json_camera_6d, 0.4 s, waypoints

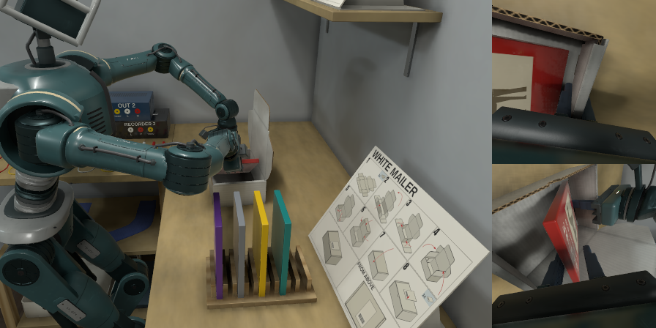R -22 -12 1265, 20 22 96, -11 -96 24, 32. L -66 7 1447, -2 90 44, -19 -43 88, 9. Base. Camera 664, 2 -90 -44
{"right": {"position": [-0.022, -0.012, 1.265], "rotation": [-0.974, 0.153, 0.170, -0.109, -0.964, 0.241], "gripper": 0.032}, "left": {"position": [-0.066, 0.007, 1.447], "rotation": [-0.982, 0.068, -0.174, -0.186, -0.433, 0.882], "gripper": 0.009}, "base": [0.000, 0.000, 0.000]}

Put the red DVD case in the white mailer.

{"right": {"position": [-0.023, 0.001, 1.270], "rotation": [-0.963, 0.229, 0.145, -0.136, -0.870, 0.473], "gripper": 0.071}, "left": {"position": [-0.066, 0.007, 1.447], "rotation": [-0.982, 0.067, -0.175, -0.187, -0.430, 0.883], "gripper": 0.006}, "base": [0.000, 0.000, 0.000]}
